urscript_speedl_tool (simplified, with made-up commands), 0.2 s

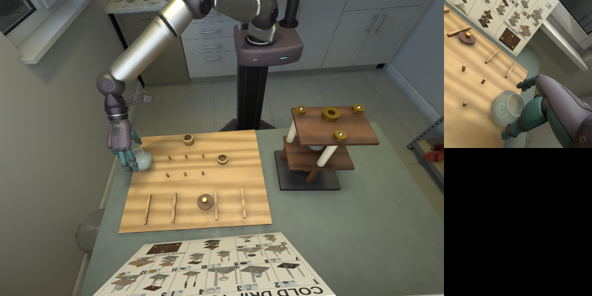R -329 562 381, 0 100 0, 5 0 -100, 94, tips 15 -8 124, 24 100 126, 6 102 126, -10 40 66, -21 39 60. Base. Camera 662, -4 82 58, 100 5 0

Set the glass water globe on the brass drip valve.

speedl(in_tool([0.000, 0.000, 0.054, 0.00, 0.00, 0.00]), a=5)
rq_move(3)
set_thumb([0.000, 0.000, 0.000])
set_index([0.000, 0.000, 0.000])
set_middle([0.000, 0.000, 0.000])
set_ring([0.000, 0.000, 0.000])
set_little([0.000, 0.000, 0.000])
set_base([0.000, 0.000, 0.00])
